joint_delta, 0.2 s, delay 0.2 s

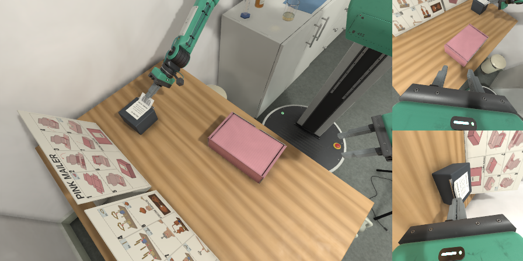R joints 53 70 -78 80 19 -22 -24, 702 -608 100, 81 -17 -55, 57 2 82, 1. L joints 109 45 -128 130 41 -27 59, 502 74 233, 39 -59 -70, -83 -56 1, 50. Torso joints 709. Base. Camera 948 -46 770, -33 -37 -87, -68 73 -6

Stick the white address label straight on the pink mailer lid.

R502500497499504500497499 B500500500
